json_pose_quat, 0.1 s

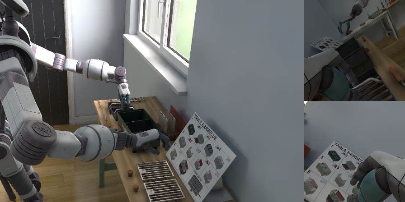R 646 -459 186, 61 -2 -79, 79 -3 61, 24, tips 22 36 153, 30 80 155, 6 81 155. L 678 176 90, 0 -28 -96, 1 96 -28, 1, tips 21 -47 153, 29 -67 154, 6 -68 154. Base. Camera 43 -1601 1053, 38 82 -43, 92 -39 7
{"right": {"position": [0.646, -0.459, 0.186], "rotation": [0.233, 0.681, 0.657, 0.223], "gripper": 0.024, "thumb": [0.022, 0.036, 0.153], "index": [0.030, 0.080, 0.155], "middle": [0.006, 0.081, 0.155]}, "left": {"position": [0.678, 0.176, 0.090], "rotation": [0.001, -0.005, -0.990, 0.144], "gripper": 0.001, "thumb": [0.021, -0.047, 0.153], "index": [0.029, -0.067, 0.154], "middle": [0.006, -0.068, 0.154]}, "base": [0.000, 0.000, 0.000]}

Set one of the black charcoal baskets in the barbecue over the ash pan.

{"right": {"position": [0.645, -0.459, 0.186], "middle": [0.005, 0.080, 0.155]}, "left": {"position": [0.670, 0.171, 0.126], "rotation": [0.000, -0.005, -0.990, 0.144], "gripper": 0.000, "thumb": [0.024, -0.069, 0.144], "index": [0.029, -0.053, 0.148], "middle": [0.007, -0.061, 0.150]}}
